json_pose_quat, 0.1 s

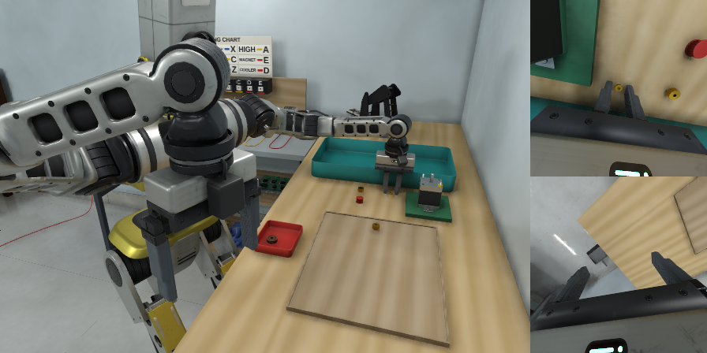R 462 -257 1099, 0 0 -100, 0 100 0, 110. L 293 580 814, 0 0 -100, -91 -41 0, 23. Base. Camera 758 -473 1369, -63 65 -42, 73 68 -3
{"right": {"position": [0.462, -0.257, 1.099], "rotation": [0.000, 0.000, 1.000, 0.000], "gripper": 0.110}, "left": {"position": [0.293, 0.580, 0.814], "rotation": [0.000, -0.839, 0.544, 0.002], "gripper": 0.023}, "base": [0.000, 0.000, 0.000]}

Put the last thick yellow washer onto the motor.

{"left": {"position": [0.294, 0.580, 0.814], "gripper": 0.000}}
